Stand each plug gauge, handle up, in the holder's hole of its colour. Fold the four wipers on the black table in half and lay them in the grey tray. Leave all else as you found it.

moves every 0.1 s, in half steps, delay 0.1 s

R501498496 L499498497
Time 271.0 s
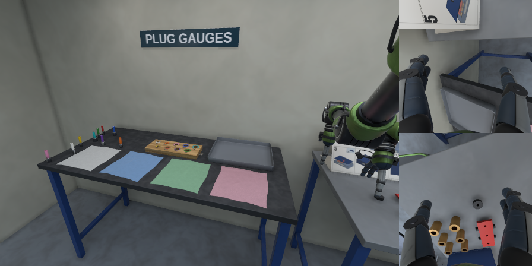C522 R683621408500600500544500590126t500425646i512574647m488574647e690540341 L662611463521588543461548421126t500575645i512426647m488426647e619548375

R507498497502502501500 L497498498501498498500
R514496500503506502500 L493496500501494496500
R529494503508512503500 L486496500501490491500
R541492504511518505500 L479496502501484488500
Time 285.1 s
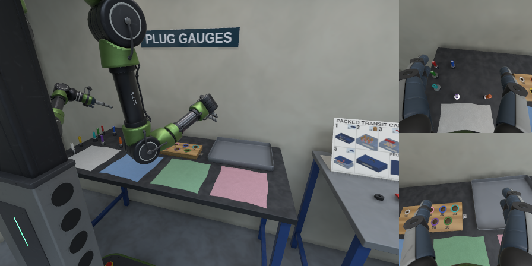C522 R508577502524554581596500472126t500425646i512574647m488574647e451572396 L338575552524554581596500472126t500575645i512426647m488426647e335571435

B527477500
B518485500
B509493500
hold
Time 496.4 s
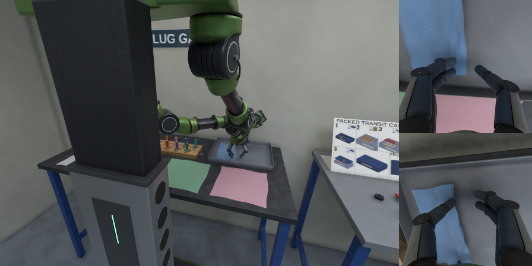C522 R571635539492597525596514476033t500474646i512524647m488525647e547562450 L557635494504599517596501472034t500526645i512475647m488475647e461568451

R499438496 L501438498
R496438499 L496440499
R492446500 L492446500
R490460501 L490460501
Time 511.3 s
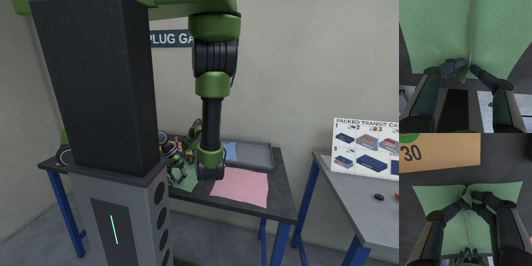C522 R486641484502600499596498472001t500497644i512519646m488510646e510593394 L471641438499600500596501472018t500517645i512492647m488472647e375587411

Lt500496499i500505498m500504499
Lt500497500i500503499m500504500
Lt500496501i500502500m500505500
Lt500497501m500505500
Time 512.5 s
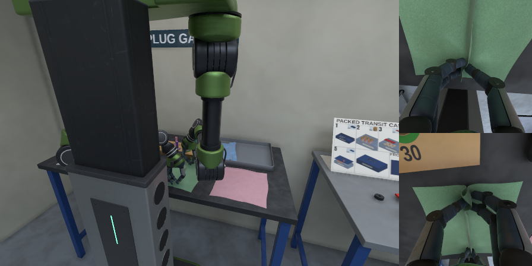C522 R486641484502600499596498472000t500497644i512519646m488510646e510593394 L472641437500600500596500472001t500506646i512492647m488485647e375587411

Lm500506500
hold
Lm500505500
Lm500506500
hold
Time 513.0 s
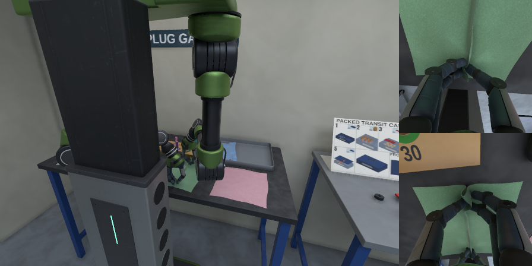C522 R486641484502600499596498472000t500497644i512519646m488510646e510593394 L471641437499600500596501472000t500507646i512493647m488490647e375587411

Lt500497499i500502499m500503499
Lt500494497i500505498m500505497
Lt500492497i500506498m500506497
Lt500493497
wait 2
R499494498 L499496498
R499488498 L501490498
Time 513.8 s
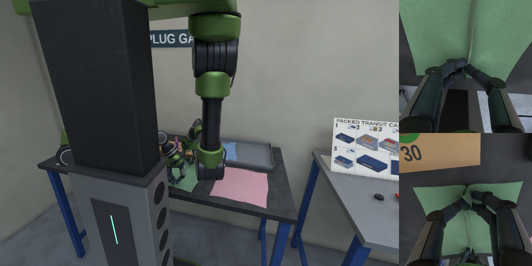C522 R486641484502600499596498472000t500497644i512519646m488510646e510593394 L471641437499600500596501472000t500506645i512494647m488492646e375587411

R499480498502500501500 L501480498
R501472498503500503500 L502472499
R501464498 L501466498
R501458498502500506500 L502458499
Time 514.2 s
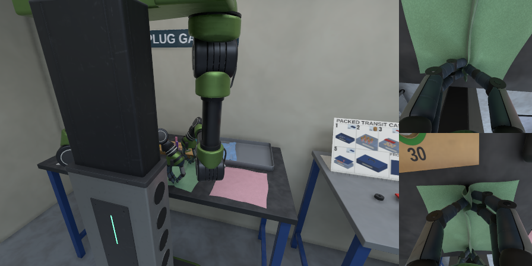C522 R486638484501600500596499472000t500497644i512518646m488510646e510593394 L472638437500600500596500472000t500506645i512494647m488492646e375587411

R502450499504500505500 L504450499
R506444500504500505500 L506444500
R510442499506498507500 L513442501
R515442502506498507500 L517444501502500499500
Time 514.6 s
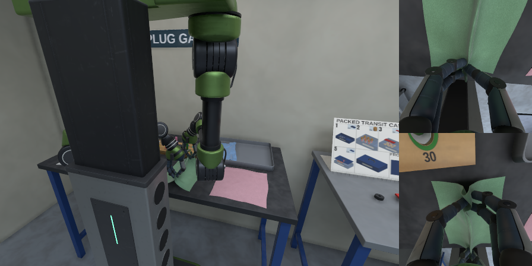C522 R486630484498600502596503472000t500497644i512518646m488510646e510593394 L472630438500600500596500472000t500506645i512494647m488492646e376588412

R521444502507500508500 L521446502
R526446505507500508500 L526446505504500499500
R531448506509500508500 L529448506504500499500
R533450507509500508500 L533448507506500498500
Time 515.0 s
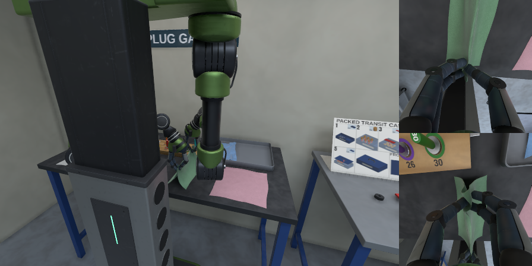C522 R490620485493600506596509473000t500497644i512518646m488510646e510593395 L476620438500600502596500472000t500506645i512494647m488492646e381590414

R535450506509498508500 L533450507
R535450506509498508500 L533450507506500498500
R533454505509500508500 L531454506
R528458504508500506500 L526458505504500499500
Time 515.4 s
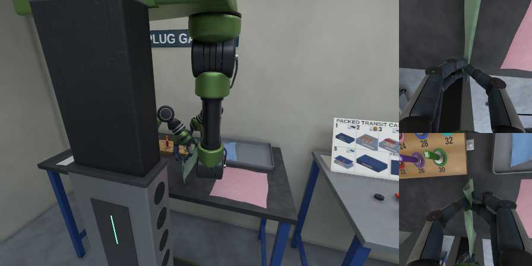C522 R496611487488599512595515474000t500497644i512518646m488510646e510592397 L482611440501600504596500472000t500506645i512494647m488492646e390591418

R524466503506500505500 L522464504504500499500
R520470503506500505500 L518470503
R513478502 L513478502502500499500
R509482502503500503500 L511484501502500499500
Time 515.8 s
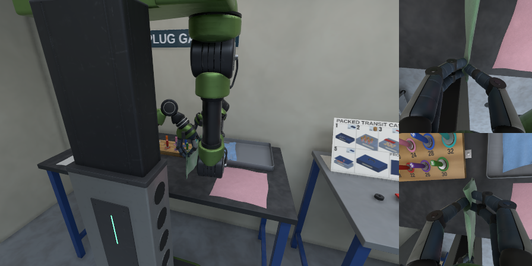C522 R501604488484597516595520475000t500497644i512518646m488510646e511592399 L486604441502600507596500472000t500506645i512494647m488492646e397592420

hold
hold
L499498498
hold
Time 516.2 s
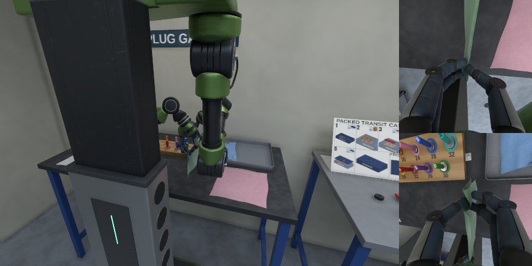C522 R502602488482597517594522475000t500497644i512518646m488510646e512592400 L488602442502600507596500472000t500506645i512494647m488492646e400592421

hold
hold
hold
R499500498
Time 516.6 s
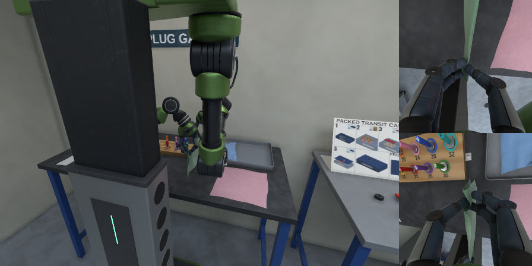C522 R502602488482597517594521475000t500497644i512518646m488510646e512592400 L488602442502600507596500472000t500506645i512494647m488492646e400592421

hold
hold
R499500498
hold
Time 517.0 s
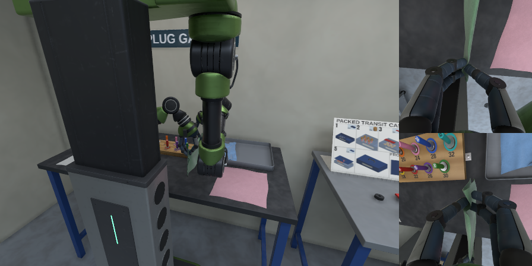C522 R502602488482597517594521475000t500497644i512518646m488510646e512592400 L488602442502600507596500472000t500506645i512494647m488492646e400592421

R504500501 L502500501
R510498507502500499500 L510500505
R521498515502498501500 L521498515502500499500
R531498520503498503500 L531498522
R541500528503500503500 L542500530
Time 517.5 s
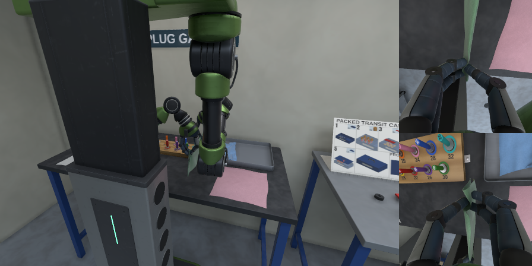C522 R504602489482597517594522475000t500497644i512518646m488510646e512592401 L490602443502600508596500472000t500506645i512494647m488492646e402593422

R550500537505500503500 L550500537502500499500
R558500548505500503500 L556498548504500499500
R560498562506500500500 L557498561
R555498574 L553498574504500499500
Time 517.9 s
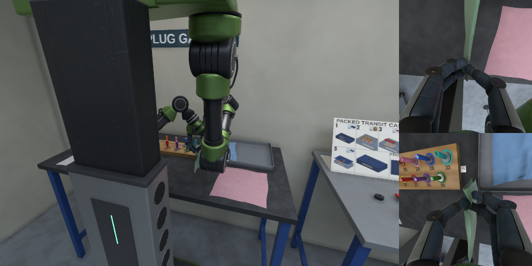C522 R512603496480596520594525476000t500497644i512518646m488510646e515591407 L498602450502600509596501472000t500506645i512494647m488492646e411592425

R547498584506500498500 L547498584506500498500
R541498590505500496500 L541498592
R537498593 L537498593505500496500
R537498593505502494500 L535498594
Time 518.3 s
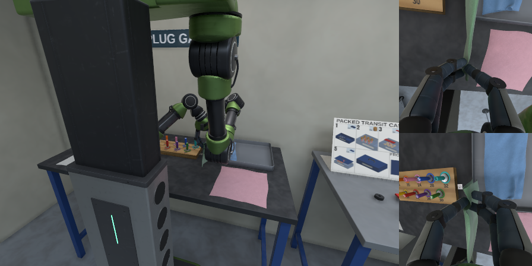C522 R522603511480595522594525477000t500497644i512518646m488510646e521588420 L507602464502599511596501472000t500506645i512494647m488492646e422590431

R535496594505502494500 L535500594506500498500
R535498594505502494500 L535500594506500498500
R535498594505500494500 L535500594506500498500
R532502589505500494500 L534504588
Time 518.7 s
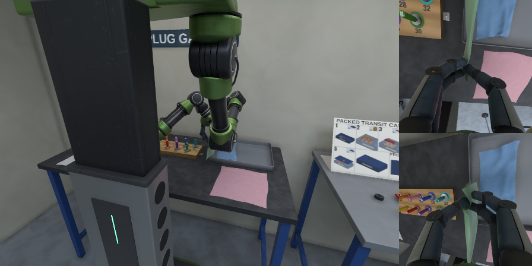C522 R529603528483596524595523477000t500497644i512518646m488510646e526581434 L514603482503599514596501472000t500506645i512494647m488492646e430587439

R529506579 L529508579504500499500
R523512564503502495500 L523512566504500499500
R517516553 L517516553
R512516540501502496500 L512516540
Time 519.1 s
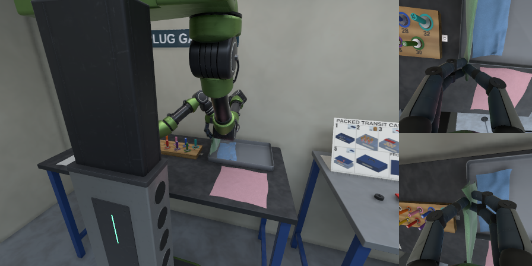C522 R534604543485596525595521477000t500497644i512518646m488510646e530573445 L520604497504599515596501472000t500506645i512494647m488492646e437583446

R508514529 L508516529
R505518517501500496500 L507518519
R504526507500500494500 L505528509
R504534499498502492500 L506534500
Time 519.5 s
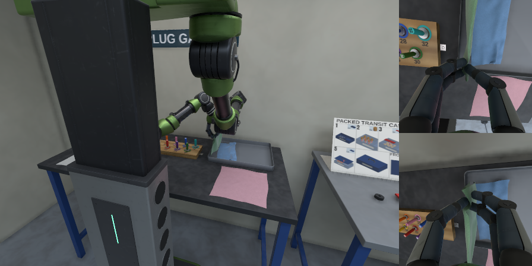C522 R537608549487596526595519477000t500497644i512518646m488510646e531569450 L523607503504599516596501472000t500506645i512494647m488492646e439582449

R509536495498502492500 L509538495
R512536492 L514536492
R521532492 L518534491
R524532491 L524530491
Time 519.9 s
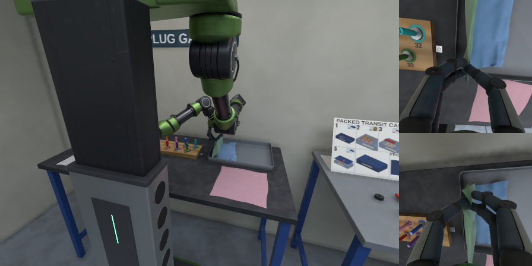C522 R539614549491597525596515476000t500497644i512518646m488510646e531569450 L525614503504599516596501472000t500506645i512494647m488492646e439582449

R526528490 L526530490
R528528490 L528528490
R528528490 L528528490
R528528490 L528526490
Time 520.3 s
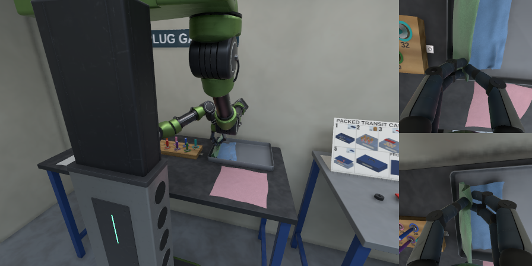C522 R543620548491597525596515476000t500497644i512518646m488510646e533569449 L529620502504599516596501472000t500506645i512494647m488492646e441581448

R526528490 L526528488
R528526490 L526528488
R526528488499500498500 L526528490
R528528488 L528528490
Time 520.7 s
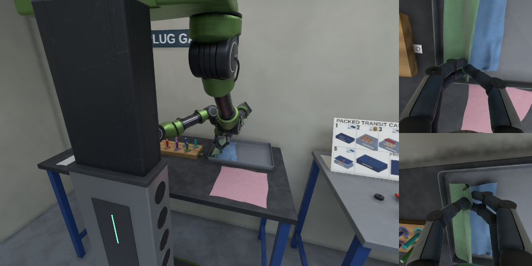C522 R549625546491597525596515476000t500497644i512518646m488510646e535568449 L535625500504599516596501472000t500506645i512494647m488492646e444580448

R528526488 L528528490
R528526490 L528526490
R528524490 L528524490
R528522490 L528524490
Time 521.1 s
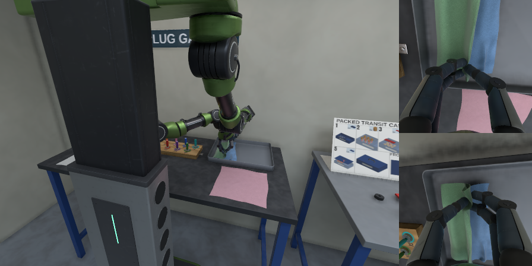C522 R554631545492597524596514476000t500497644i512518646m488510646e538567449 L540630499504599516596501472000t500506645i512494647m488492646e447578449

R528520488 L526520488
R524516489 L524516491
R519512493 L519512493
R515508494 L515510494
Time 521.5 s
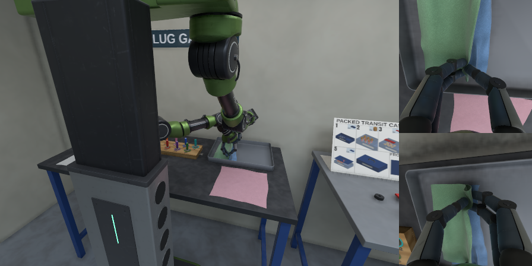C522 R560635543492597524596514476000t500497644i512518646m488510646e541565450 L546635497504599516596501472000t500506645i512494647m488492646e451575449

R511506495 L511506495
R507502496 L507504496
hold
hold
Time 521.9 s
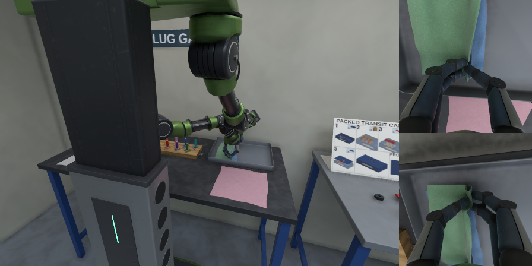C522 R562637543492597524596514476000t500497644i512518646m488510646e543564451 L548636496504599516596501472000t500506645i512494647m488492646e454573450

hold
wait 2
R495496497 L495498497
L495496497
hold
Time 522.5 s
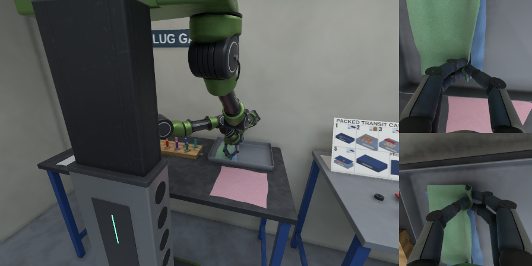C522 R562637543492597524596514476000t500497644i512518646m488510646e543564451 L548636496504599516596501472000t500506645i512494647m488492646e454573450

L496498499
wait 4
Rt500502499m500496499 Lt500496498i500504498m500502499
R499496496t500492501i500503501m500504500 L499498498t500506500i500495500m500494500
R501496496t500481501i500505501m500512500 L503498497t500516500i500485500m500486500
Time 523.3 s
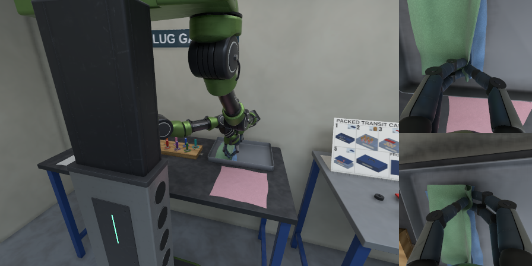C522 R562637542492597524596514476000t500497644i512518646m488510646e543564451 L548636496504599516596501472000t500506645i512494647m488492646e453574450

R505496494t500478501i500506501m500515500 L505496496t500520500i500482500m500483500
R505498496 L505496496i500485500
R505498496i500503500 L505496496t500508500
R505498496 L505498496
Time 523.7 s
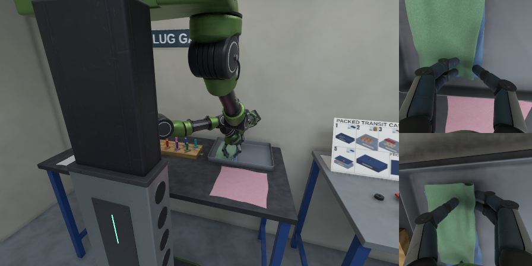C522 R563636542492597524596514476029t500477646i512523647m488522646e543564451 L549636496504599516596501472028t500523645i512479647m488478646e454573450

R507496496 L505498496
R507496496 L505498496
R508496493 L507498496
R510496493 L511498495
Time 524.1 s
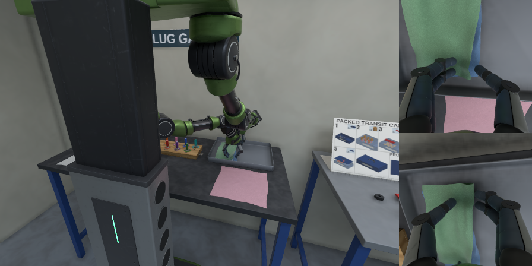C522 R565636542492597524596514476034t500474646i512525647m488525646e544563451 L551636495504599516596501472034t500526645i512475647m488475646e455572450

R514496492 L515496494
R516494491 L519494493
R518492491 L521492492
R518488491 L520490490
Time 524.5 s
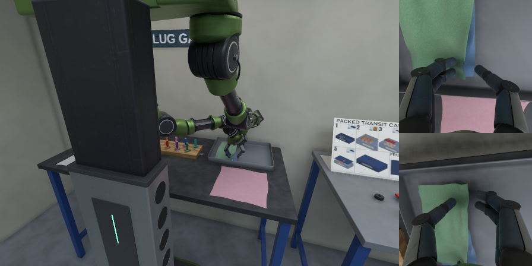C522 R568636541492597524596514476034t500474646i512525647m488525646e546562451 L553636495504599516596501472034t500526645i512475647m488475646e458570450

R519482493 L519482493
R517470493 L515472494
R513460494 L511460495
R505450494 L505448496
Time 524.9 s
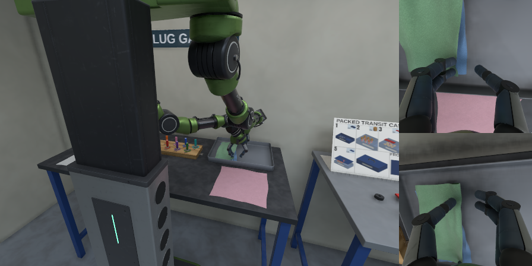C522 R572634540492597525596514476034t500474646i512525647m488525646e547562451 L557634494504599516596501472034t500526645i512475647m488475646e461568451

R499444496 L499442496
R491446498 L493448498
R487454499 L490456501
R488466501 L488468501
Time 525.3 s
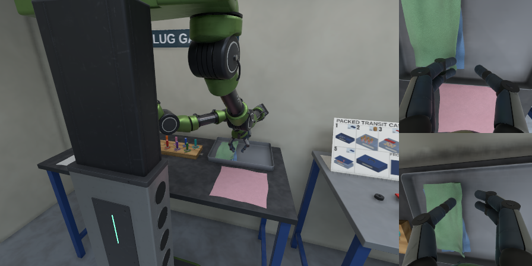C522 R572625539492597525596514476034t500474646i512525647m488525646e547564449 L558624493504599516596500472034t500526645i512475647m488475646e461568450

R492478500 L490478501
R494486500 L494488500
hold
hold
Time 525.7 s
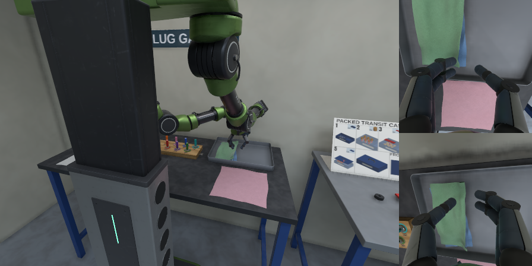C522 R571620540492597524596514476034t500474646i512525647m488525646e546564449 L557620494504599516596501472034t500526645i512475647m488475646e460569450

R498498499
hold
hold
R489494497t500496500i500504500m500505500 L484494496t500505500i500495500m500496500
R478488496t500487500i500513500m500513500 L469490492t500513500i500487500m500487500
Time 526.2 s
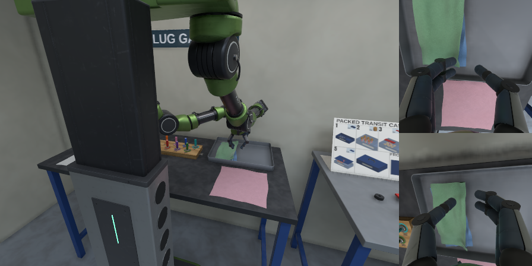C522 R571620540492597524596514476034t500474646i512525647m488525646e546564449 L557620494504599516596501472034t500526645i512475647m488475646e460569450

R465482494t500485500i500515500m500515500 L449484488498500501500t500515500i500485500m500486500
R452476491498500501500 L431480485496500501500t500511500
R437474491i500506500 L411476482494500502500i500494500
R423474491496500499500t500498500 L396474480494500502500
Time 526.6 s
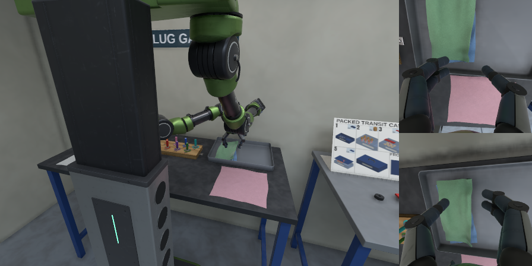C522 R565617539492597524596514476062t500460646i512539647m488539646e543567447 L548617492504599515596500472062t500540645i512461647m488462646e454574448

R408478491494500500500 L386476481492500502500
R395482491491500498500 L380480483
R389490490491502496500 L378488487492500502500
R385494492491502496500 L377492492493500504500
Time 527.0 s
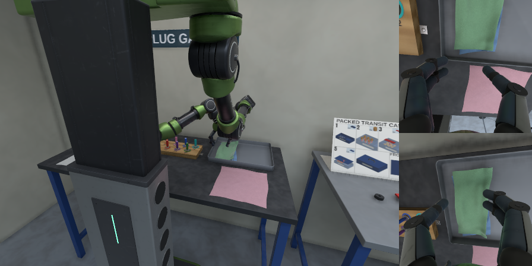C522 R549614538493598520596512475064t500459646i512540647m488540646e535572444 L528614488504599511596500472064t500541645i512460647m488461646e440582444

R385496492491500496500 L377496494493500504500
R385496490491500496500 L379496493493500504500
R385496492491500496500 L379498493
R385496490491500496500 L380498495495500504500
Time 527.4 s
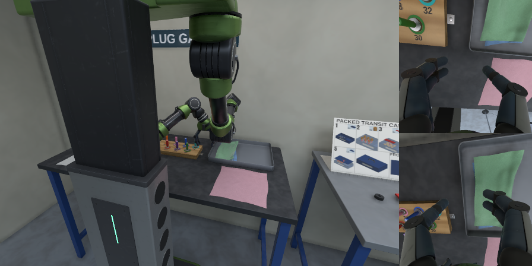C522 R528613536496599514596508474064t500459646i512540647m488540646e525576442 L506613487502600507596500472064t500541645i512460647m488461646e426588439

R385496492491500496500 L378498496495498504500
R385496492491502496500 L380498495493500504500
R385498492489502497500 L390498494493500504500
R387496491489500497500 L403498495
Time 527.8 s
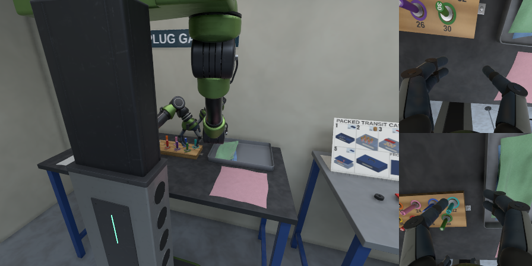C522 R508613535498600508596504473064t500459646i512540647m488540646e517578442 L485613487501600503596500472064t500541645i512460647m488461646e414591433

R396496493491500496500 L419498494496500501500
R408496491493500498500 L432498495496500501500
R423498493495500497500 L449498496
R436498494496500499500 L463498496499500502500
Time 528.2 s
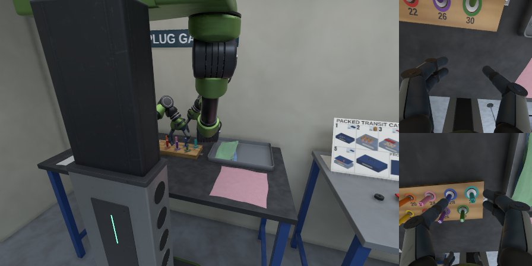C522 R490613534500600502596500472064t500459646i512540647m488540646e509577443 L470612486501600501596500472064t500541645i512460647m488461646e407592427

R451498495496500499500 L479498498499500502500
R465498495
R480498497
R491498496
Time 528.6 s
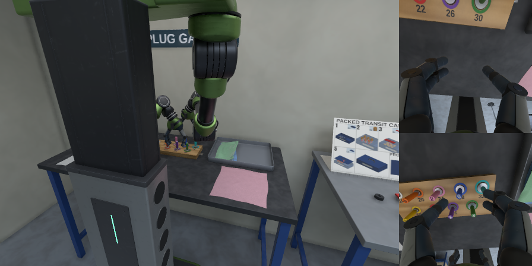C522 R481613533501600500596499472064t500459646i512540647m488540646e505576444 L467612486500600500596500472064t500541645i512460647m488461646e406592426

R497498497500500500500
hold
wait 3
R503498497 L501500498
R504500499 L503500497
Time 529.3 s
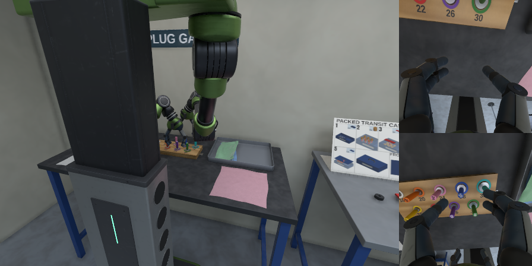C522 R481612533501600500596499472064t500459646i512540647m488540646e505576444 L467612486499600500596501472064t500541645i512460647m488461646e406592426

hold
R501500498
hold
hold
B500501500
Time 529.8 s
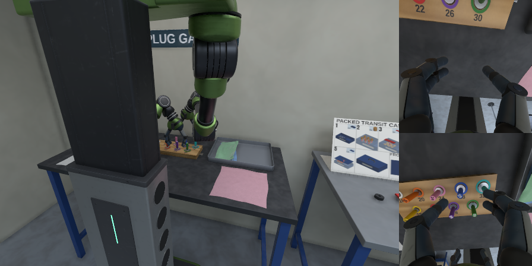C522 R481613533501600500596499472064t500459646i512540647m488540646e505576444 L467612486499600500596501472064t500541645i512460647m488461646e406592426

B498506500
B495514500
B493521500
B491528500
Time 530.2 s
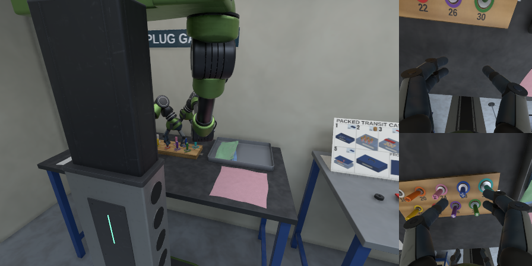C522 R478613533501600500596499472064t500459646i512540647m488540646e502576444 L464612486499600500596501472064t500541645i512460647m488461646e403592426

B488535500
B486541500
B484546500
B483550500
